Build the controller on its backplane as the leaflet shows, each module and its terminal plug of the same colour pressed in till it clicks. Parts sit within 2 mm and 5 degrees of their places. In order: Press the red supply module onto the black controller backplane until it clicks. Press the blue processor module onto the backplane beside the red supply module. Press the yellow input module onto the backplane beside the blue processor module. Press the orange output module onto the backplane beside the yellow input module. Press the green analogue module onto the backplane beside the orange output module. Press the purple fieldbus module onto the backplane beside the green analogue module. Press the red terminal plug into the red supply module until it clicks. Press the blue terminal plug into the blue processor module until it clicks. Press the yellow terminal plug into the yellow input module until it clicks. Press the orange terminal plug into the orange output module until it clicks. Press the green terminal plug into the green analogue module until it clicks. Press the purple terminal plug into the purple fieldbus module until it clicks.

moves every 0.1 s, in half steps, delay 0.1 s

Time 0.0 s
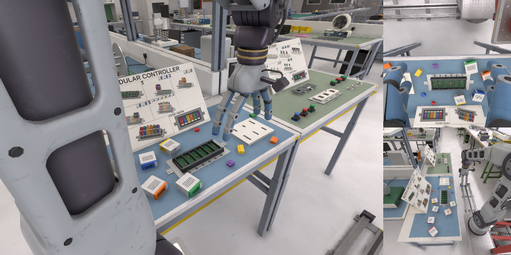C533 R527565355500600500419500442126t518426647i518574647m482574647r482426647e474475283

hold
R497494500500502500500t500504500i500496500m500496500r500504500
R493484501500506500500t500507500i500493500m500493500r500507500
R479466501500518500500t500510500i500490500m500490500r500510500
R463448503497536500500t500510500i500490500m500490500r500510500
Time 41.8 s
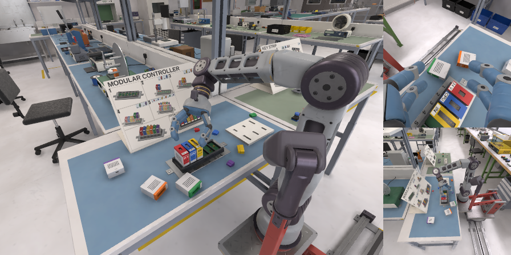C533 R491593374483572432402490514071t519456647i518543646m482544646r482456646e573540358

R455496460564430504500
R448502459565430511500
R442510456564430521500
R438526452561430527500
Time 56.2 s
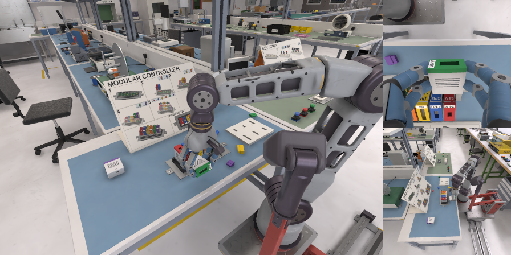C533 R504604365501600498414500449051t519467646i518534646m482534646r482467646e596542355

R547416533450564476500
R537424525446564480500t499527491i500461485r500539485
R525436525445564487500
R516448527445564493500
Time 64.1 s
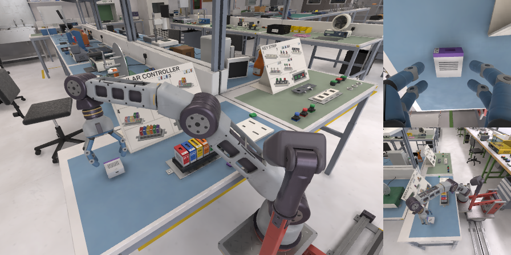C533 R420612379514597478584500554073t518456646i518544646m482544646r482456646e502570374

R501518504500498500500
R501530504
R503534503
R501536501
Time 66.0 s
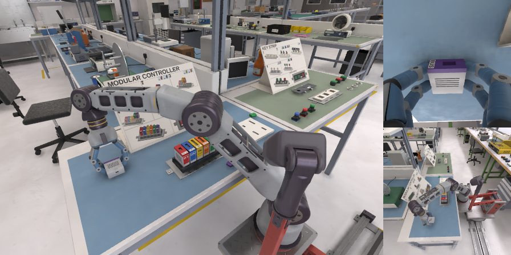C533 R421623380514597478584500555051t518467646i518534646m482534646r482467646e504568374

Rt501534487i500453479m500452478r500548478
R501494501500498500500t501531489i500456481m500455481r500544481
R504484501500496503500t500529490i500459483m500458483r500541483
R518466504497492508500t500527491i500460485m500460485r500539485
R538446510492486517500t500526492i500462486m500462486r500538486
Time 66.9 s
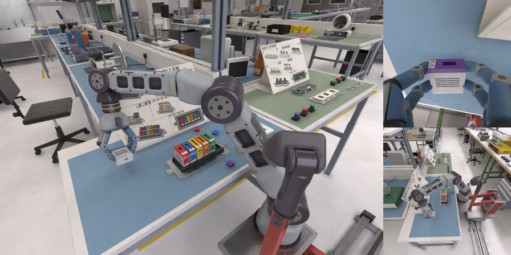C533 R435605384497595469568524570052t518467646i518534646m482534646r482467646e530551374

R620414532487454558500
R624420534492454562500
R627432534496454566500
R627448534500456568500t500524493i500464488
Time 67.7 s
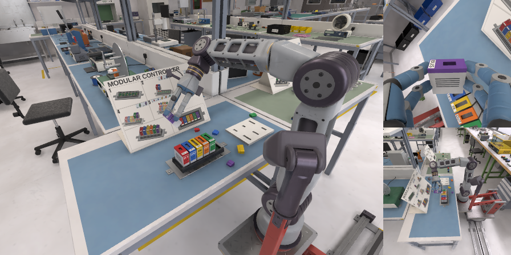C533 R487581398443562446472547584052t518467646i518534646m482534646r482467646e576540355

R619512531518476569500
R616528531521480566500
R606554527521484561500
R591584523518488552500
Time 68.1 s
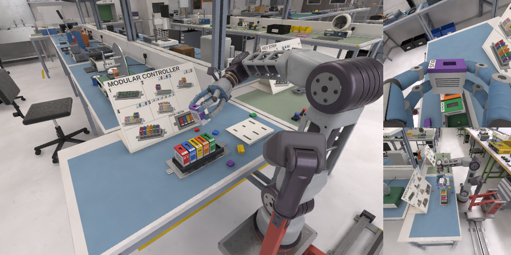C533 R509586404426537444445515582052t518467646i518534646m482534646r482467646e576540351

R564602516514492537500
R533602507507496518500
R510582501
R501556501
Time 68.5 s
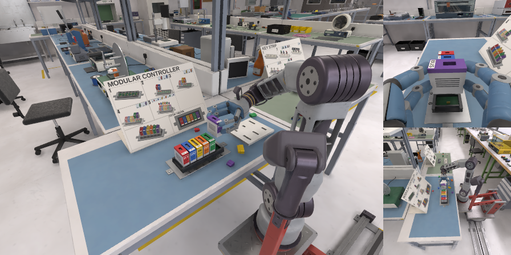C533 R518603406421526444442499582052t518467646i518534646m482534646r482467646e574540361

R500530500
R500512500
hold
hold
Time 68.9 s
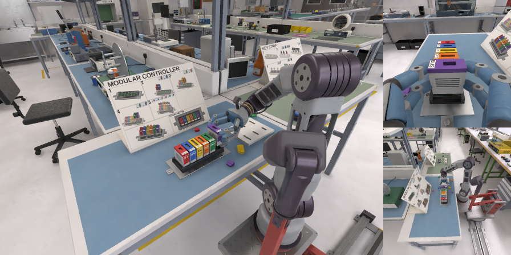C533 R518609406422527444441500581052t518467646i518534646m482534646r482467646e574540364

R496508496
R492514492497500500500
R492516492
R496514496
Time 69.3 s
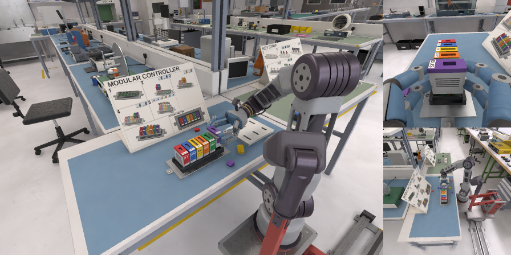C533 R517611405422526443441501581052t518467646i518534646m482534646r482467646e573540365

R500514500
R500516500
R500516500
R500518500
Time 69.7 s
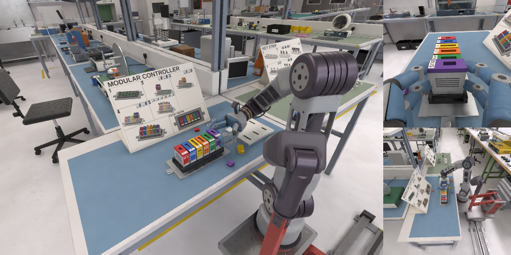C533 R517614405422526443441501581052t518467646i518534646m482534646r482467646e573540367

R500518500
R499520499
R499516499
hold
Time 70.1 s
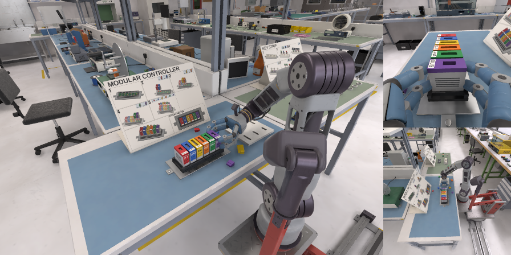C533 R517615405422526443441500581052t518467646i518534646m482534646r482467646e573541368

R497506500
R497498500
hold
hold
hold
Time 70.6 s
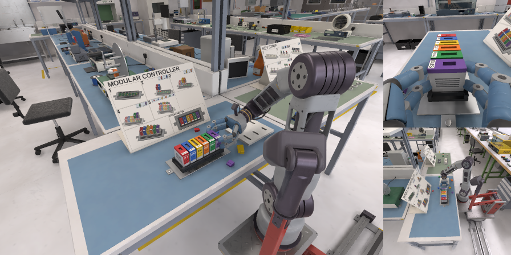C533 R517615405422526443441501581056t518464646i518536646m482536646r482464646e573541367

Rt500513497i500481496m500481496r500519496
Rt500501500i500499500m500499500r500501500
Rt500499500i500501500m500501500r500499500
R499502499
Rt500500499
Rt500499500i500501500m500501500r500499500
Rt500496500i500504500m500504500r500495500
Rt500491500i500509500m500509500r500490500
Rt500493500i500508500m500508500r500492500
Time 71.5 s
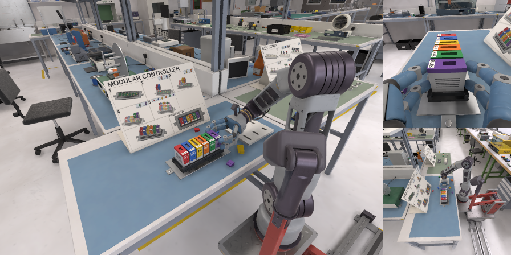C533 R516615405422526443441501581064t518460646i518540646m482540646r482460646e573541367

Ri500504500m500504500
Rt500499501r500499500
R500496500t500504500i500496500m500496500r500504500
R500486500t500505500i500495500m500495500r500505500
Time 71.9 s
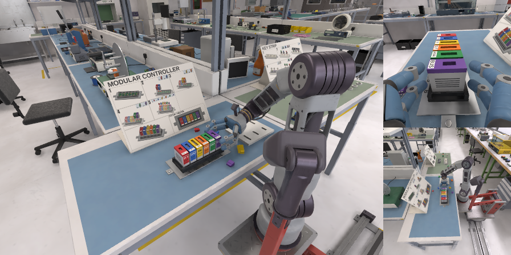C533 R516615405422526443441501581071t518457646i518543646m482544646r482456646e573541367

R499468501500498497500t501505500i500495500m500495500r500505500
R497446506499496490500t500505500i500495500m500495500r500505500
R494438511499490476500t500505500i500495500m500495500r500505500
R490446518500484455500t500504500i500495500m500495500r500505500
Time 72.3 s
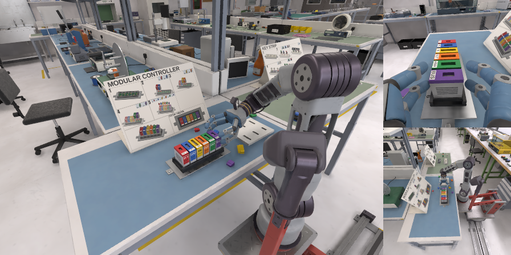C533 R516605406429536440438508578057t518464646i518537646m482537646r482461647e573540362

R484462530503482435500t500506499i500490499m500490499r500511499
R482478544511484421500t500519496i500473493m500473493r500529493
R476490558523492415500t500528491i500461485m500461485r500539485
R470498569538500417500t500495502i500507502m500507502r500493502
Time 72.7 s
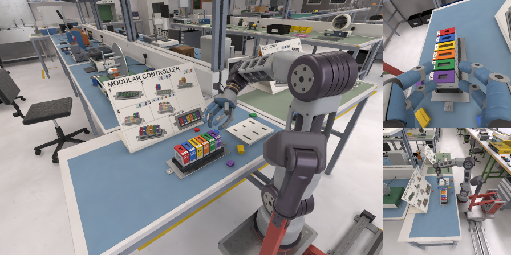C533 R514601414460569439441532574015t518482643i518513641m482513641r482487641e571540367

R465508578552510422500t500484504r500479506
R456524583565520435500m500526508
R452536579566522453500
R456544564559520472500
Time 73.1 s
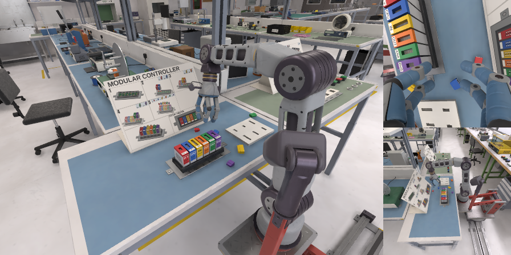C533 R505607434497598482466516593051t518466647i518533647m482533647r482467647e565541371

R466544545545516486500
R480536525528510494500
R493524513513504499500
R499512504506502500500
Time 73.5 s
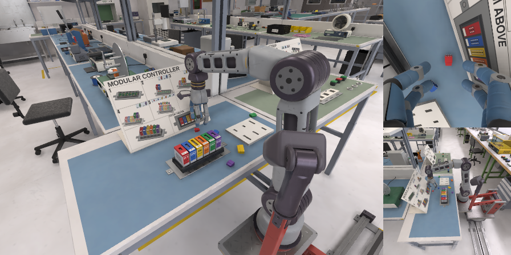C533 R501613439501600499472501596052t518466647i518533647m482534647r482466647e563541370

hold
hold
hold
R503508500t500503500i500497500m500497500r500504500
R506518500499498501500t500507500i500493500m500493500r500507500
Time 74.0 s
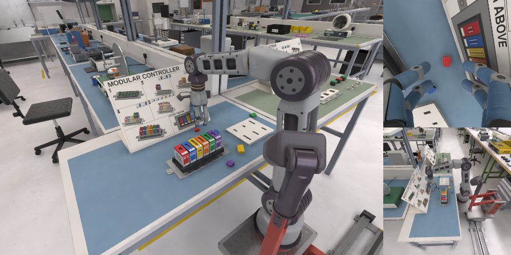C533 R501614439500600500472500596052t518466647i518533647m482534647r482466647e563541370

R506530500t500510500i500495500m500490500r500506500
R506538500t500505500i500495500m500495500r500506500
R503540500t500505500i500494500m500495500r500506500
R501534499t500504499i500492498m500493498r500508498
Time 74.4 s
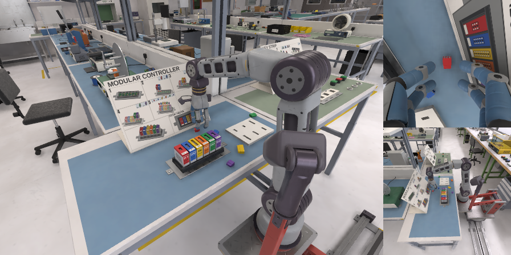C533 R502620439500600500472500596037t518474647i518527647m482526647r482473647e563541370

R500524500t500515496i500478493m500478493r500521493
R500514500t500501500i500498500m500499500r500502500
Ri500504502m500505502r500496502
Rt500493502i500510503
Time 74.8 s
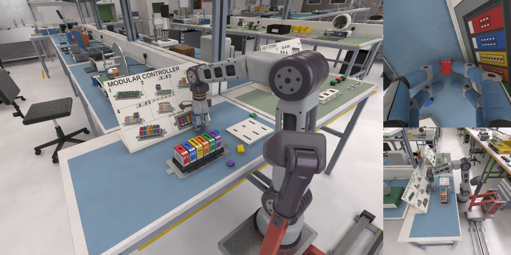C533 R502625439500600500472500596018t518482645i518516645m482515644r482485644e563542371

Ri500505501
Ri500504500r500498500
Rt500502500i500500501m500498500r500502500
Rt500505500i500496501m500495500r500505500
hold
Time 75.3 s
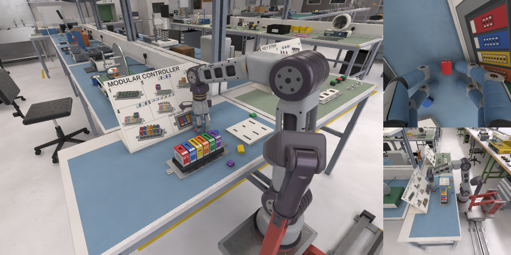C533 R502625439500600500472500596027t518478647i518521646m482522647r482479647e563541371

Rt500505500i500495500m500495500r500505500
Rt500505500i500495500m500495500r500504500
Rt500508498i500487496m500488496r500512496
Rt500501500i500498500m500499500r500501500
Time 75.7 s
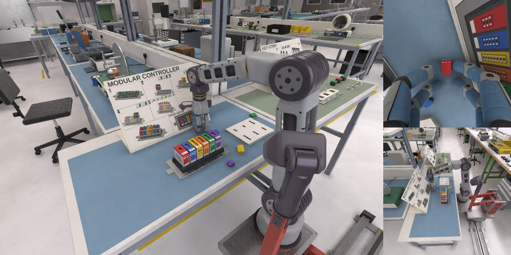C533 R502625439500600500472500596016t518484647i518516647m482516647r482484647e563542371

Rt500504498i500493497m500494498r500506498
Rt500511496i500485494m500490496r500510496
R501494499t500514494i500481491m500485493r500515493
R503488494t500511495i500484493m500490495r500510495
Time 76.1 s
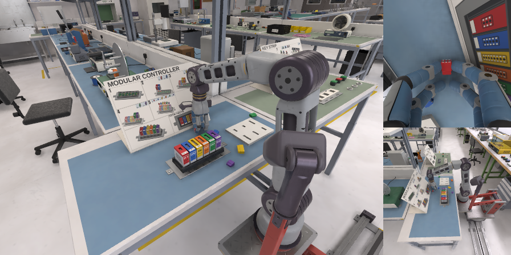C533 R502625439500600500472500596012t518486646i518514646m482507643r482493644e563541371

R507488487t500509497i500486495m500495498r500505498
R511494483t500507498i500489496m500497500r500502500
R508504486t500506498i500490497m500498500
R503512494t500506498i500492497m500499500r500500501
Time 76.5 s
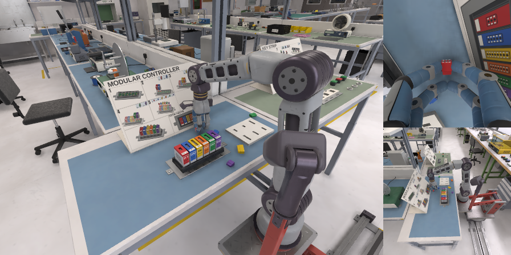C533 R504623437500600500472500596012t518485646i518514646m482506644r482493644e565541368

R500512500t500504498i500494498m500502500r500499500
Rt500503499i500495499m500503501r500497501
Ri500496499m500504501r500497501
Rt500502499i500497499r500497501
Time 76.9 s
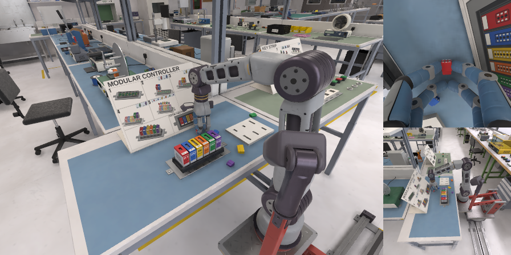C533 R504625436500600500472500596014t518485646i518514647m482508644r482492645e565541368

Rt500502500i500498499
Rt500501500i500499500m500499500r500501500
Rt500500499i500501500
Rt500499500r500501500
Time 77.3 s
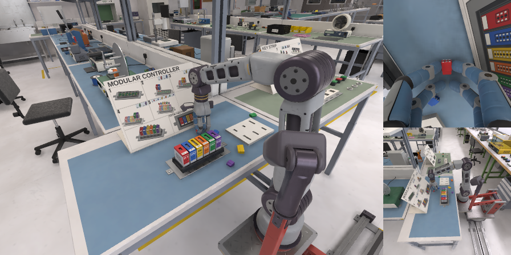C533 R504625436500600500472500596015t518484647i518515647m482510645r482490645e565541368

Ri500501500m500501500r500499500
Rt500498500i500501500
Rt500497500i500503500m500504500r500496500
Rt500496500i500505500m500505500r500495500
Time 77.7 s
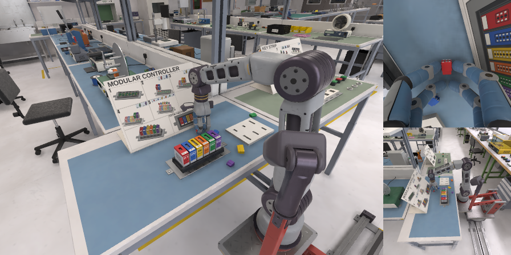C533 R504625436500600500472500596018t518483647i518516647m482510645r482490645e565541368

Rt500498500m500507501r500493501
Ri500502499m500506501r500493501
R499500499m500505501
R492500497501500499500
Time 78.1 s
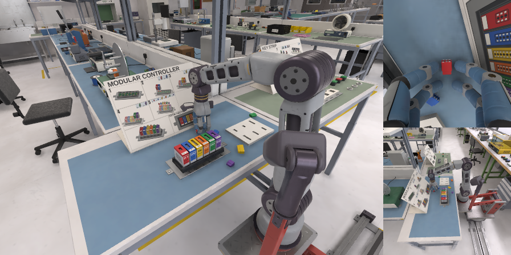C533 R504625436500600500472500596024t518480647i518520647m482518646r482482646e565541368

R482500493501498499500m500502501
R466500489r500499500
R458500486500498497500
R462502487500498497500
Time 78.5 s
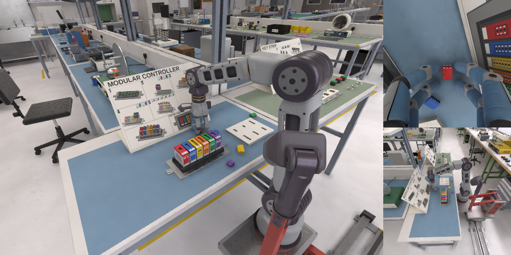C533 R498625434501600500471500596024t518480647i518520646m482520647r482481646e562541370

R473500490501498499500
R487500496
hold
hold
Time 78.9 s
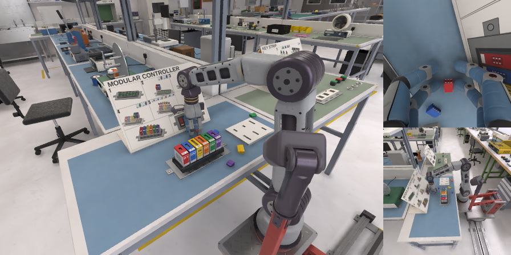C533 R495625433502600501470499595024t518480647i518520646m482520647r482480646e560542370

hold
R497500500t500504500i500497500m500496500r500503500
Rt500505500i500496500m500495500r500504500
Rt500505500i500496500m500495500r500504500
R503500500t500505500i500496500m500495500r500504500
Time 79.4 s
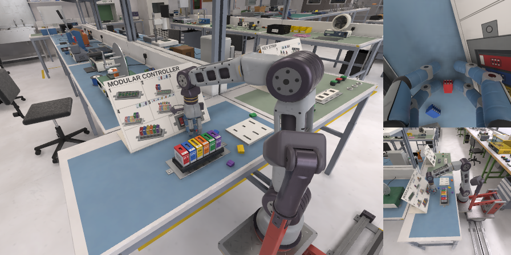C533 R494625433502600501470500595017t518485647i518517646m482516647r482483646e560542371

Rt500505500i500496500m500495500r500504500
Rt500505500i500496500m500499500r500499500
Rt500505500i500496500r500499500
Rt500505500i500496500m500500499
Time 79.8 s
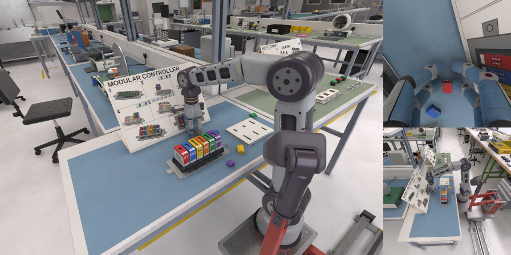C533 R494625433502600501470499595007t518490647i518513646m482515647r482484647e560542370

Rt500505500i500496500
Ri500496500
Ri500495500
Ri500495500
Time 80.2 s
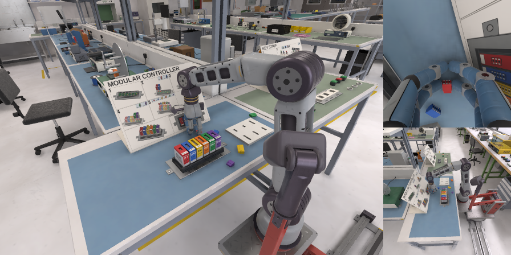C533 R495625433502600501470500595000t518495647i518509647m482515647r482483647e560542370

Rt500502499i500498499m500498499r500502499
Rt500504498i500495497m500494498r500506498
Ri500496497
Rt500502499i500497499m500495499
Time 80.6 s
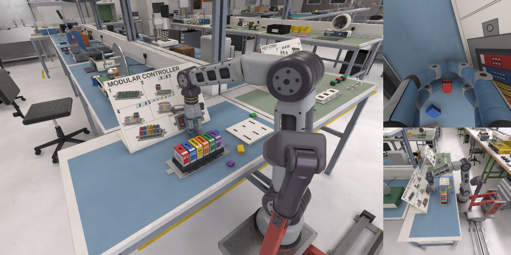C533 R495625433502600501470500595000t518495647i518508646m482514646r482484646e560542370

Rt500498500i500500499m500496500r500506500
Rt500495500i500501500
Ri500501500m500495500r500506500
Rm500494499r500507499
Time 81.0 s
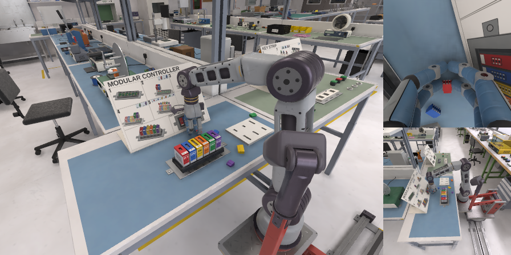C533 R495625433502600501470500595000t518492647i518509646m482514647r482485647e560542370

R500500500m500493499r500508499
R500496500m500492498r500509498
R500492500r500510497
R499482496496498504500m500491497r500511497
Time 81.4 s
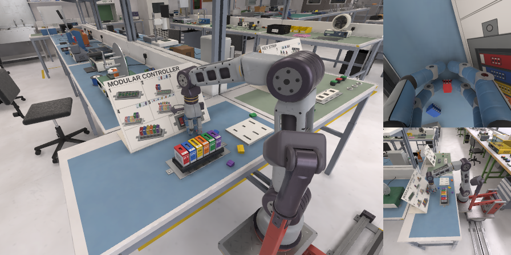C533 R495624433502600501470500595003t518490646i518509646m482514648r482485648e561542370

R499474487493496510500m500490496r500511496
R497464480490496516500m500489496r500512496
R497460472487496521500m500488495r500513495
R497456469483494525500m500487495
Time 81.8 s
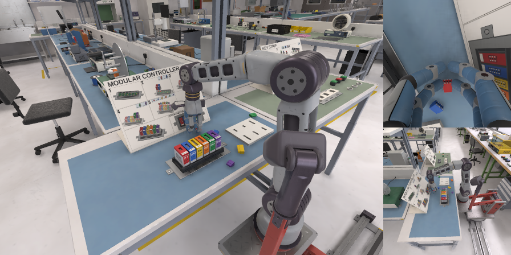C533 R494617429492600494467503594003t518490646i518509646m482514648r482486649e564541367

R497454466482492527500m500486494r500514494
R496456465482492527500m500486494r500515493
R494458463482494530500m500485494r500516493
R496462462480494531500m500484493
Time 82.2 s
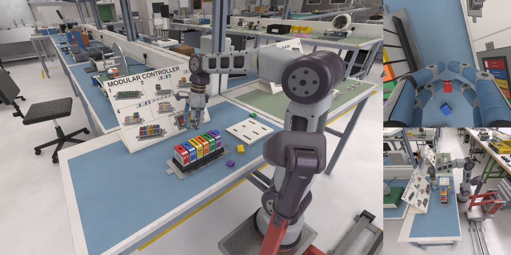C533 R493609422476596483462507592003t518490646i518509646m482514648r482486648e570540363

R496464462482494533500m500483493r500517493
R496466462483494531500m500482492
R494470460483494531500r500518492
R494474460482492533500m500481492
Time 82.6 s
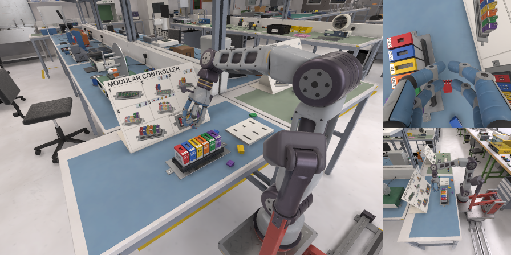C533 R491601414457585469456510589003t518490646i518509646m482514648r482486648e574540357

R496476462483494534500m500480491r500519491
R496478459483494534500m500479491r500520491
R494480458483494534500
R493484459483494534500m500478490r500521490
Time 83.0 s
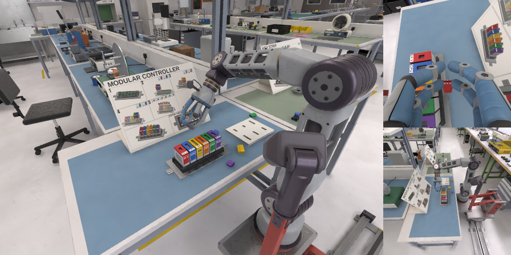C533 R489596404439566456449509585003t518490646i518509646m482514648r482487648e577540353

R493488459484496535500m500477490
R494490460484496535500m500477489r500522489
R496492459484496535500m500476489r500523489
R494498460484496533500m500475488
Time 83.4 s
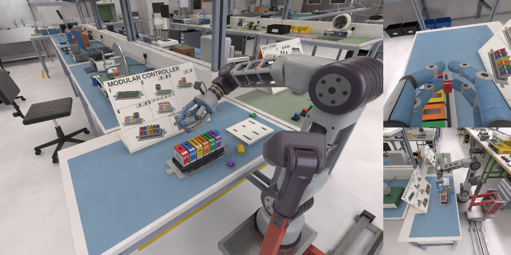C533 R488593396428546449445506583003t518490646i518509646m482514648r482487648e579540349

R494504463486498531500r500524488
R494508466487498530500m500474487
R496512470489498525500m500473487r500525488
R496516476492498520500
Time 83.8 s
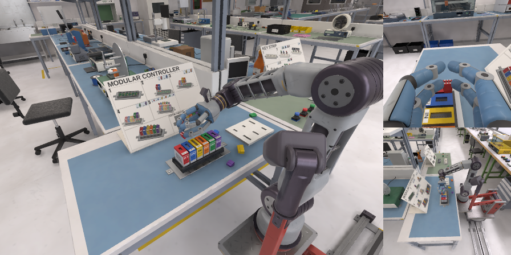C533 R487593388421524444443502582003t518490646i518509646m482514648r482487647e579541349

R497516480493500516500m500472486r500526487
R499512487496500510500m500471486
R499510493497500506500m500471485r500527486
Rm500470485
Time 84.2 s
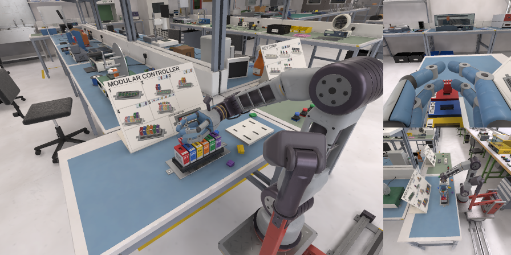C533 R486595385419514443442500582003t518490646i518509646m482514648r482487647e578540351

Rm500470484r500528485
Rm500469484r500529485
Rm500469483
R499500499m500468483r500530484
R497506497497500500500
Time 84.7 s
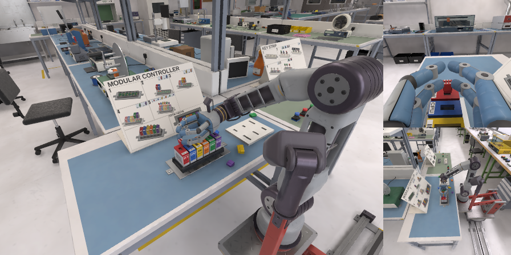C533 R486596385419513443442500582003t518490646i518509646m482514648r482487647e578540351

R494514494m500467482r500531484
R494516494497500500500r500531483
R496512496m500466481r500532483
R497510497
